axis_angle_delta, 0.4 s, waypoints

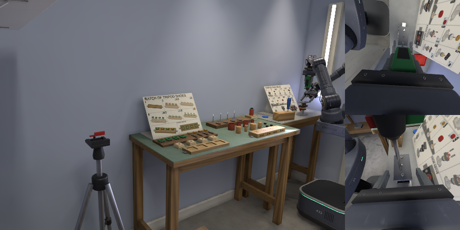R 439 -124 139, -1 82 -57, 100 2 0, 74. L 436 -121 305, 0 0 -100, 100 1 0, 42. Base. Camera -902 2296 548, 81 -54 -23, -55 -84 2

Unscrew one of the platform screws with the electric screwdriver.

right position: -0.1 -0.1 -4.8; rotation: -0.93 -0.19 -0.32 0.5
left position: 0.0 0.0 0.1; rotation: -0.65 -0.21 -0.73 0.3; gripper: 3.0
base: 0.0 0.0 0.0
